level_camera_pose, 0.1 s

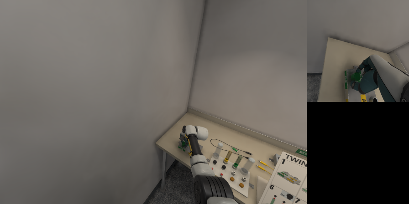R 219 663 567, 0 100 0, -29 0 96, 17, tips 17 24 125, 15 67 125, 7 45 70, -10 41 63, -22 40 56. Base. Camera 719, 0 49 87, 100 0 0
R555666392500600500471500596017t500500500i500500500m500500500r500500500l500500500 B500500500

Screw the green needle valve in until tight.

Rt488502500i511498500m500500499l501500500
